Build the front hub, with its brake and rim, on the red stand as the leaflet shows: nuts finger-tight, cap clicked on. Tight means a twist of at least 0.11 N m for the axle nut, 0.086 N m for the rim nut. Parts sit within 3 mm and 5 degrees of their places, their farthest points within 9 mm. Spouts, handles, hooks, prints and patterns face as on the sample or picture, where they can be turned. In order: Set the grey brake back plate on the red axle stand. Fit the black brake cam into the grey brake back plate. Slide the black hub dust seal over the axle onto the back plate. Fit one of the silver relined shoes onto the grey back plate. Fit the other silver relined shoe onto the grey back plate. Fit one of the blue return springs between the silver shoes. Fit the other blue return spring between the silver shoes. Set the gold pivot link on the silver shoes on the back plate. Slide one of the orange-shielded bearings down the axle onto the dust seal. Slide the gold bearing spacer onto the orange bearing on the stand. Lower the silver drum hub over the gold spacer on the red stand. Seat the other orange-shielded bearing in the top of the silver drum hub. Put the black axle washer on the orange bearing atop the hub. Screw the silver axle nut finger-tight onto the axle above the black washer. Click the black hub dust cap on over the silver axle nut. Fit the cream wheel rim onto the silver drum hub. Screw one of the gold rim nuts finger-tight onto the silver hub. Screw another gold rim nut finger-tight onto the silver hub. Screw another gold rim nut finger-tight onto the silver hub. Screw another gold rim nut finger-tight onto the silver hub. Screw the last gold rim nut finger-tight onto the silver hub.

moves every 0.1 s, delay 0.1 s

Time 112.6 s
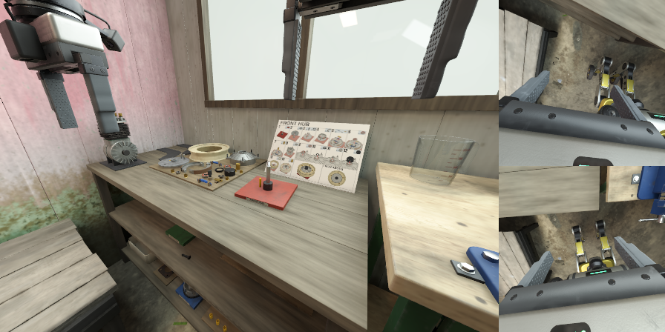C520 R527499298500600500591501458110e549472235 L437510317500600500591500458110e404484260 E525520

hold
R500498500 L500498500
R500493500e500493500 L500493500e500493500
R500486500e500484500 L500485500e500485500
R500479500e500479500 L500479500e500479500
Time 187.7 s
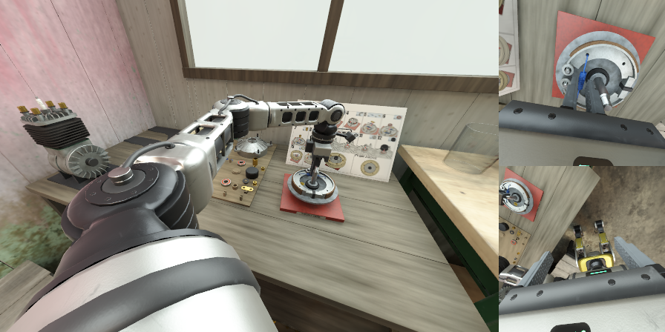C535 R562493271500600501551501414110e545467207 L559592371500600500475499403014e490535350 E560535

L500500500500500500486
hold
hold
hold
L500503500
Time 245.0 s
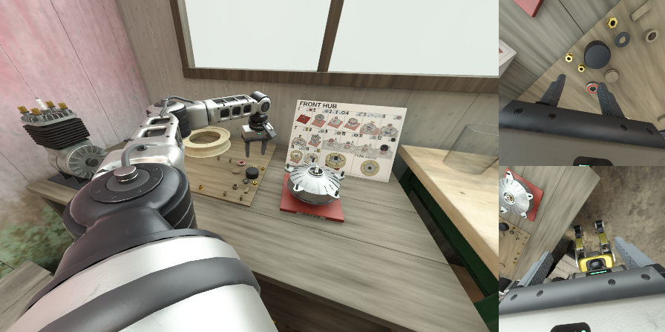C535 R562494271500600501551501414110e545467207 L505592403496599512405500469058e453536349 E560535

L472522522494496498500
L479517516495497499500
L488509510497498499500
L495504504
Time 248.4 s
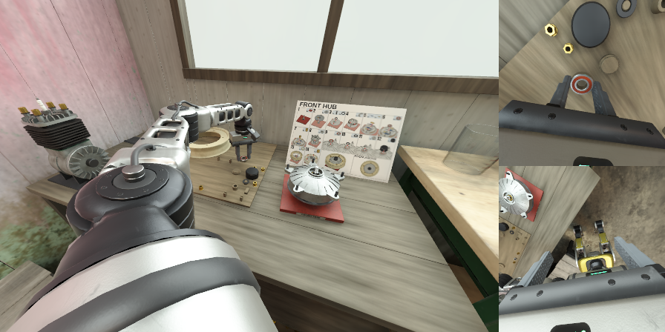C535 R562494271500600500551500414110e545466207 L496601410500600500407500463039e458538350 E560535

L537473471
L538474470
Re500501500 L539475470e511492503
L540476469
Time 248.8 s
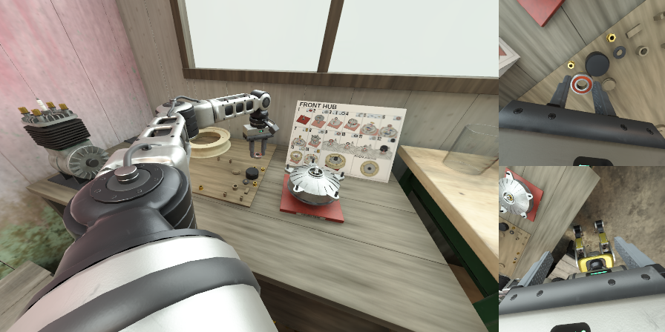C535 R562494271500600500551500414110e545466207 L512589398500600500407500463039e458536350 E560535

L541478469500500500500
L541481469
L541483468
L542485467
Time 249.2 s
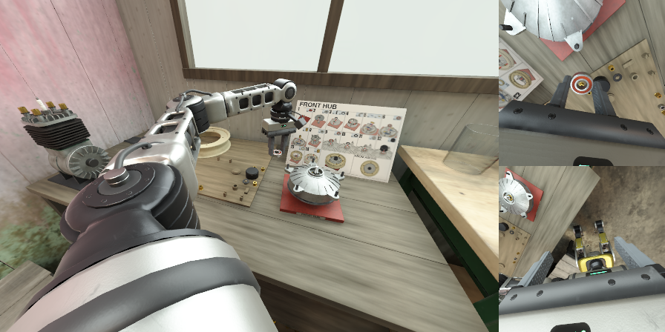C535 R562494271500600500551500414110e545466207 L529580385499600500407500463039e466533351 E560535

L542488467e531493501
L542492468e530492499
L540495470
L533499475
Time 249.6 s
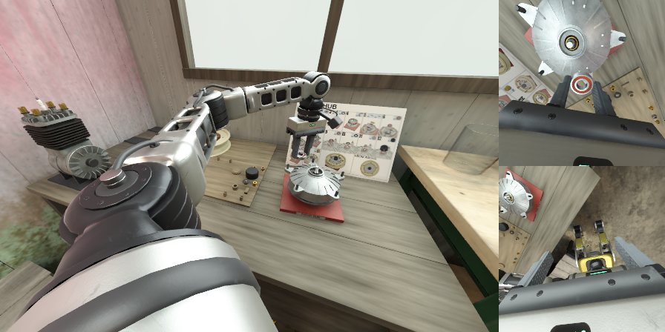C535 R562494271500600501551500414110e545466207 L547574371499600500407499463039e478530352 E560535

L522504483
L511505491
L504503497
hold
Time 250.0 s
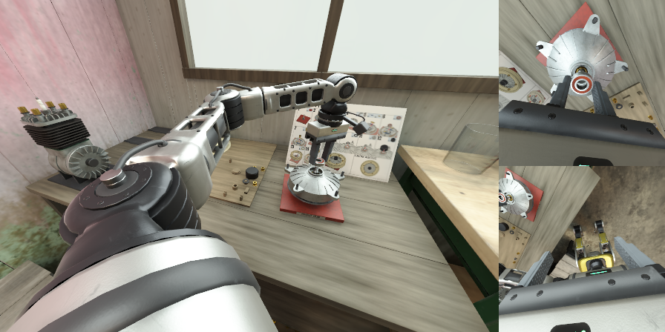C535 R562494271500600500551500414110e545466207 L557575363499600500407499463039e487530351 E560535

hold
hold
L499504501
L498509501
L499512501
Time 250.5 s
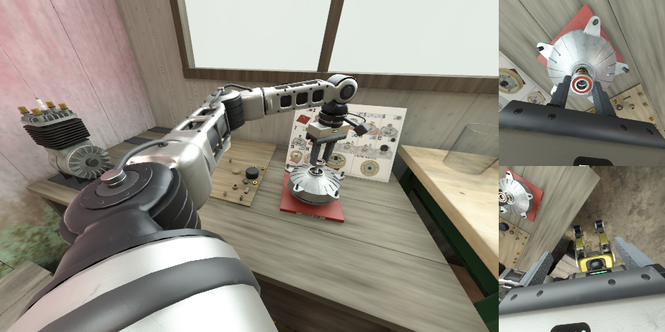C535 R562494271500600501551501414110e545466207 L557576363500600500407500463039e487530351 E560535

L500513501
L500514500
L499513500
L500507500
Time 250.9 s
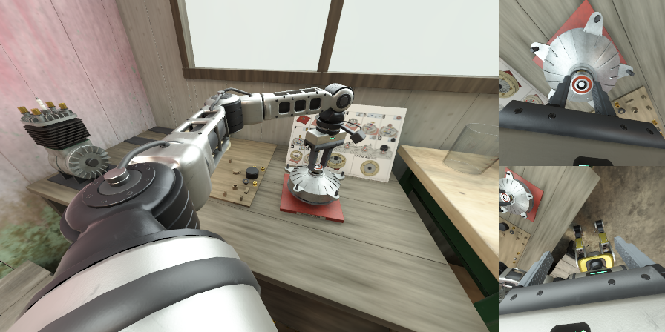C535 R562494271500600501551501414110e545466207 L557581363499600500407499463039e486532351 E560535

hold
hold
L499502500500500500510
L499502500500500500509
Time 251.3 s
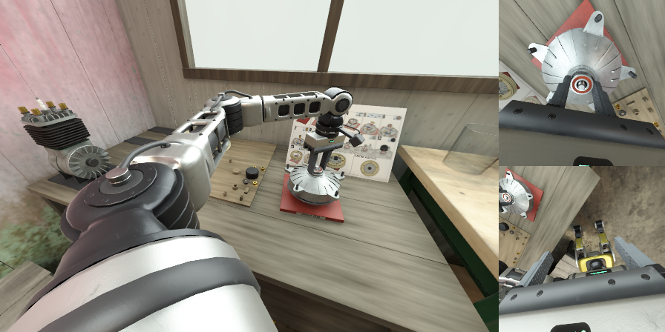C535 R562494271500600501551501414110e545466207 L557583363500600500407500463039e486533351 E560535

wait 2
L500500500
L500495500
L500491500500500500468
hold
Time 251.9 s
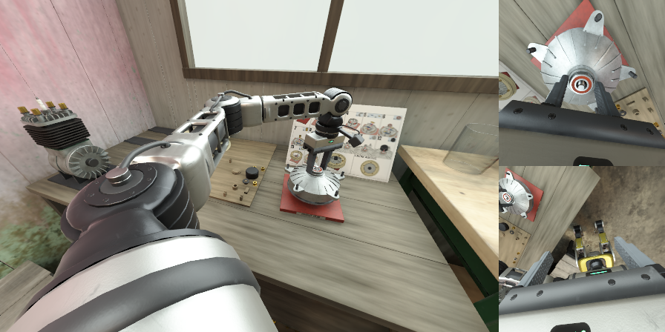C535 R562494271500600501551501414110e545466207 L557583363500600500407500463048e486533351 E560535

L500495500
hold
hold
hold
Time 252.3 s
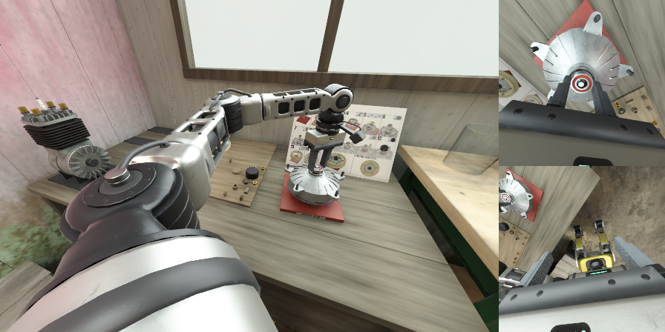C535 R562494271500600501551501414110e545466207 L557581363500600500407500463039e486532351 E560535

L500501500
L500505500
L500509500
L500511500
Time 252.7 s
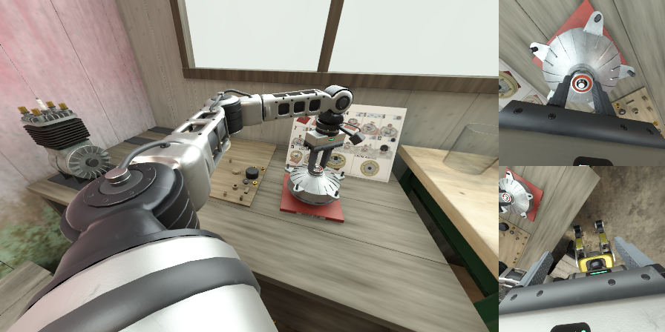C535 R562494271500600501551501414110e545466207 L557582363500600500407500463039e486533351 E560535

L499514499
L499518500
L500520500
L500523500
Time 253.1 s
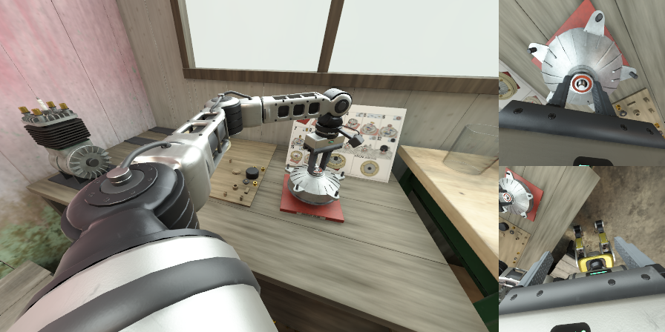C535 R562494271500600501551501414110e545467207 L557583364500600500407500463039e486534351 E560535

L500526500e498506501
L499527500e497506501
Le497507501
hold
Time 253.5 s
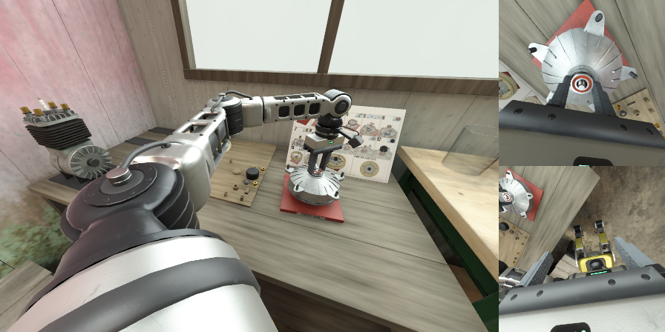C534 R562494271500600501551501414110e545466208 L558583364500600500407500463039e487533352 E560535

hold
L500517500
L499505500499500500510
L494492502499496500507
L487479503500491500500
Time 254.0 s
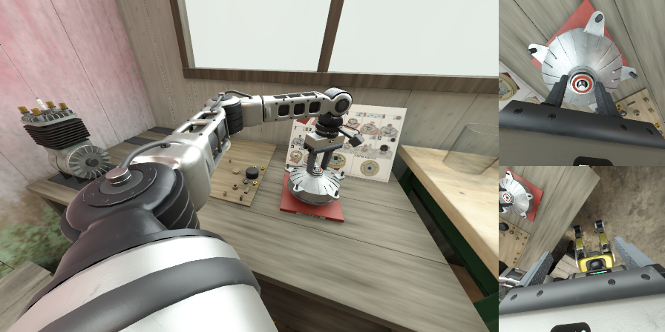C535 R562494271500600500551501414110e545466207 L557583363500600499407499462048e486533351 E560535

L481474505501486499500
L477481506501482500500
L475490507500481500500
L475496507500481500500
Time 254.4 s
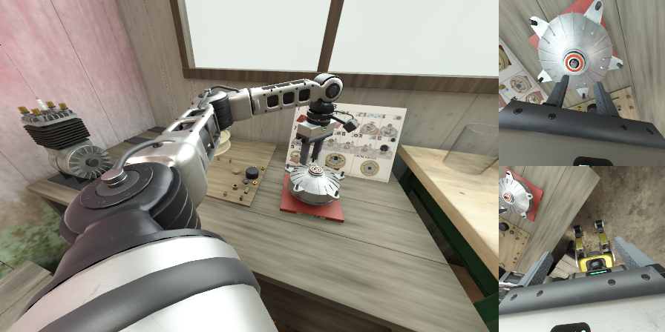C535 R562494271500600500551501414110e545467207 L548574366500600500418500443046e480531352 E560535

L475500507500481500500
L475502507500480500500
L474504507500480500500
L474505507500481500500
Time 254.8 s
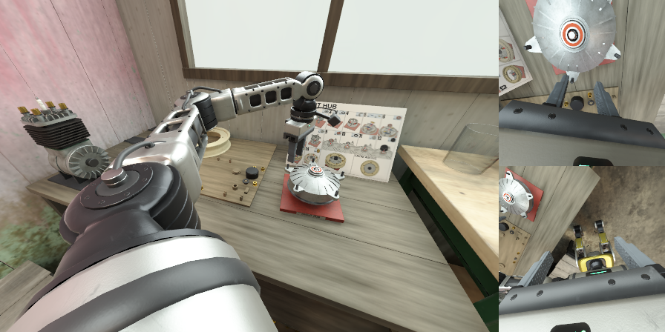C535 R562494271500600501551501414110e545466207 L538574369500600501438501422046e470532351 E560535

L475507507499481501500
L475509507499481501500
L475511507500481500500
L475513507501481500500
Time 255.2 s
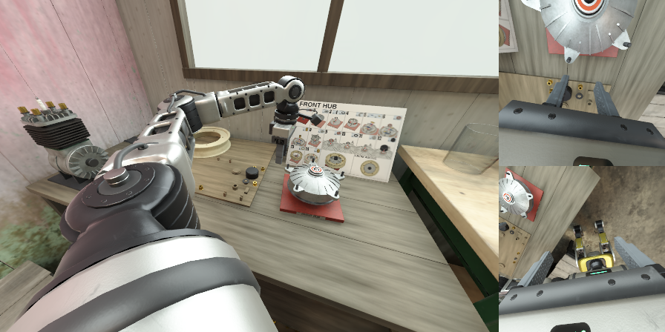C535 R562494271500600501551501414110e545466207 L527578372500600500462500407046e460533350 E560535

L475516507500481500500
L475518507500481500500
L474519507500481500500
L474520507500481500500
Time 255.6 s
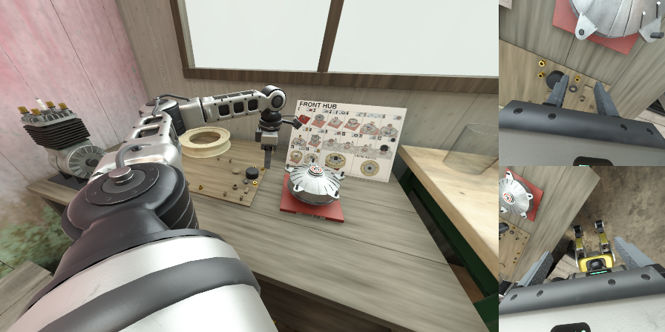C535 R562494271500600501551501414110e545466207 L516584375500600501490501400046e450535348 E560535

L475521507500481500500
L475523507500481500500
L474524507500481500500
L475524507500481500500
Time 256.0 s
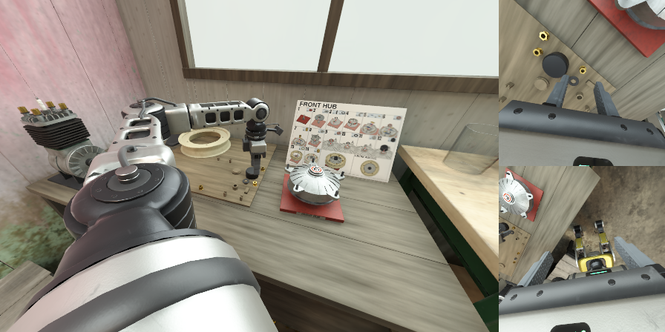C535 R562494271500600501551501414110e545466207 L506592377500600500515500401046e442535344 E560535

L481522506500485500500
L487518504500490500500
L493511502
L498504500
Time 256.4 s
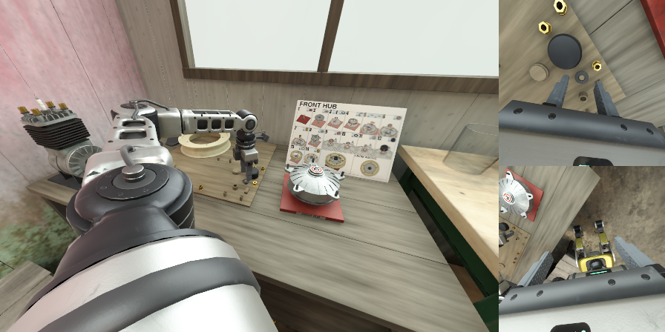C535 R562494271500600501551501414110e545466207 L497602380500600500537500407046e438535342 E560535

hold
hold
L501507500
L502513499
L501515499
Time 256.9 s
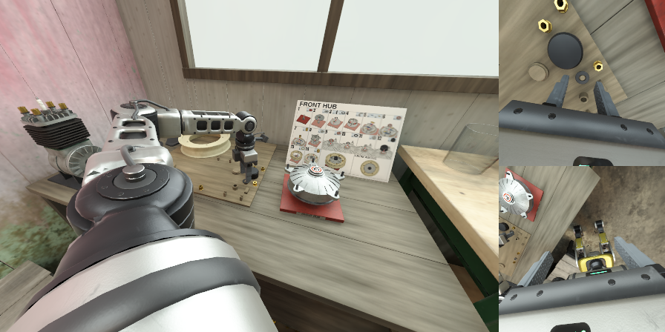C535 R562494271500600501551501414110e545466207 L498604380500600500537500407046e438535342 E560535

L500512500
hold
L500502500
hold
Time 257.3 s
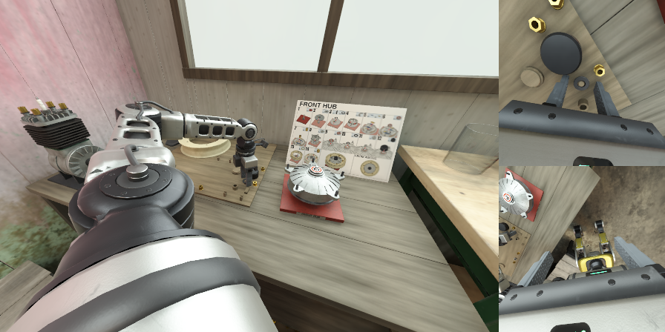C535 R562494271500600501551501414110e545466207 L498609379500600500537500407046e439536342 E560535

L500500500500499500460
L500500500500499500460
L500500500500500500460
hold
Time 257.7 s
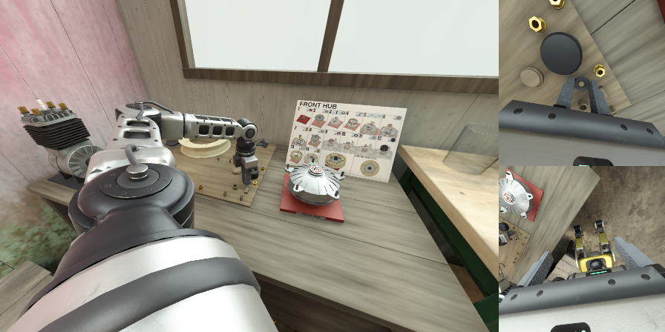C535 R562494271500600501551501414110e545466207 L498609379500600500538500407027e439536342 E560535

hold
hold
L500493500
L500481500
L505473499
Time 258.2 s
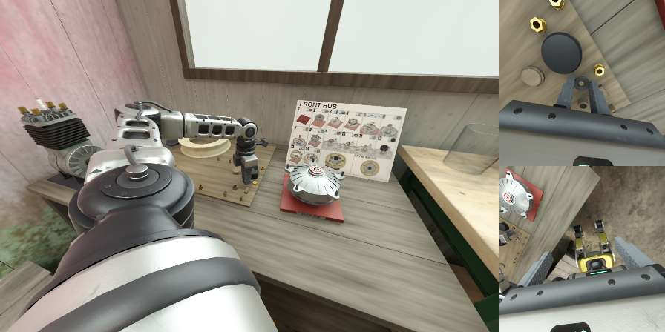C535 R562494271500600500551501414110e545466207 L498607379500600500537500407027e438536342 E560535

L513473496
L525474493
L537472490
L545471488
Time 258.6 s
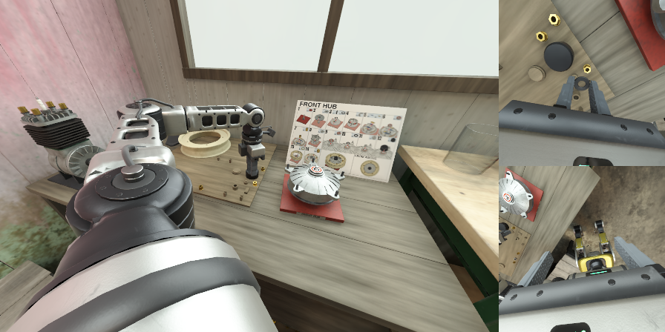C535 R562494271500600501551501414110e545466207 L503596378500600500538500407027e440535343 E560535

Re500500501 L547472487e535495514
L548474487
L549475487
L550480486
